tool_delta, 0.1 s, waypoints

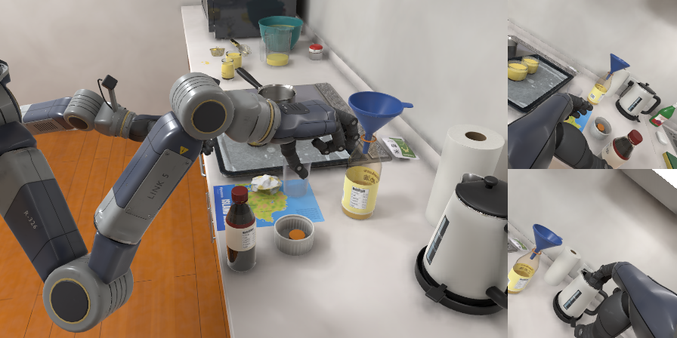R 109 357 579, 43 88 19, 81 -47 34, 70, tips 15 5 124, 23 89 125, 6 89 125, -10 40 66, -21 39 59. L -137 467 766, 65 42 -63, -70 0 -72, 95, tips 15 8 124, 21 -102 125, 4 -102 125, -12 -102 122, -28 -101 104. Camera 678, 0 55 83, 100 1 0

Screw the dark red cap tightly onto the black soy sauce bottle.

R500500500500500500499t500500500i500500500m500500500r500500500l501500499 L500499499501500500501t501501499i500501500m500500500r500500500l500500500
